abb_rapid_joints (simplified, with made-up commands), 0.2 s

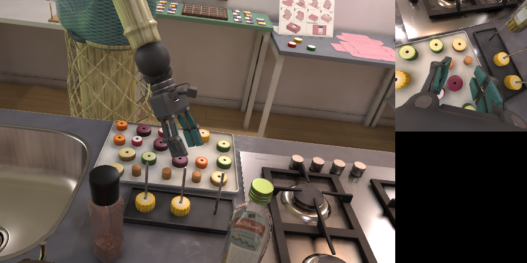R joints 128 3 14 99 17 4 141, 881 -72 76, 52 23 -82, 41 -91 1, 53. Torso joints 719. Base. Camera 1475 -419 592, -70 44 -56, 47 88 11
MoveAbsJ [127.7,3.2,14.0,99.3,16.6,3.8,141.2], v10, fine, tool0;
g_MoveTo 52.5;
Set_torso [719.0];
Set_base [0.0,0.0,0.0];

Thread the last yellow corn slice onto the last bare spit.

MoveAbsJ [129.5,-0.4,15.7,102.5,15.8,5.3,145.2], v300, fine, tool0;
Set_base [-0.2,0.0,0.0];
